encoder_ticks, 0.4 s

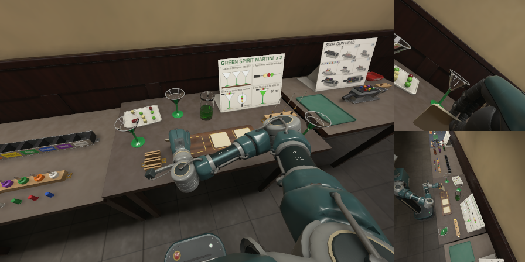R joints 69 33 -105 129 -16 -99 101, 498 -9 943, 64 0 -77, 77 -1 64, 0, tips 15 41 125, 24 55 125, 6 54 126, -10 42 56, -22 42 51. Torso joints 696. Base. Head -13 49. Camera 129 -20 1414, 63 -14 -76, -22 -98 0
2830,2421,849,3516,1861,918,3200,0,15,41,125,24,55,125,6,54,126,-10,42,56,-22,42,51,696,0,0,2048,1904,2609

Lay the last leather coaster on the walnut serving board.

2764,2524,725,3479,1513,923,3296,0,17,59,118,22,47,123,5,45,121,-11,42,56,-21,42,51,696,0,0,2048,1903,2608
